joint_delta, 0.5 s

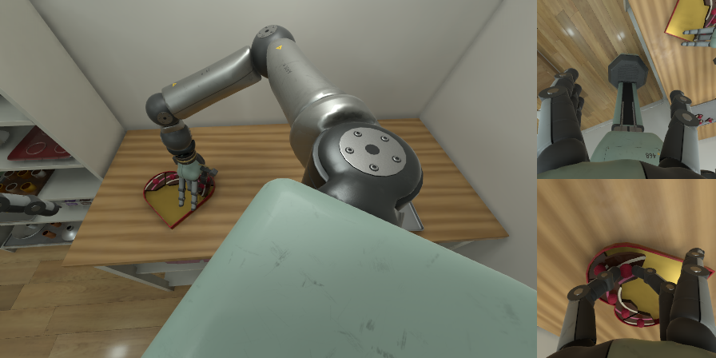R joints 92 50 -111 102 -71 -2 40, 502 -298 856, -1 0 -100, -18 98 0, 14, tips 0 -17 144, 23 88 140, 0 15 147, -23 90 139. L joints 147 19 -108 111 -71 50 -88, 408 48 1225, 0 0 -100, 0 -100 0, 126, tips 0 76 145, 23 -74 147, 0 -74 147, -23 -74 147. Torso joints 749. Base. Head -60 54. Camera 91 -65 1466, 29 -50 -81, -87 -50 0

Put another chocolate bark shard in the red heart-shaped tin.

R494501500498504498501486t500504499i500505496m500493498r500503497 L500500500499500501499500 B500500500 E501500
